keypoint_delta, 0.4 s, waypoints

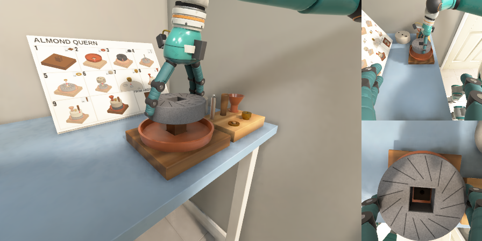R -10 93 347, -15 98 14, 68 0 73, 126, tips 0 -75 145, 12 74 146, -12 73 146. L -303 -127 136, 67 56 48, 58 0 -81, 126, tips 0 75 145, 12 -74 147, -12 -74 147. Base. Head -31 22. Camera 1004, 0 37 93, 100 0 0

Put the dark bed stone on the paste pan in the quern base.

R500503499508500507494500493t500535507i500471507m500471506 L500499499501501500501500500 B500500500
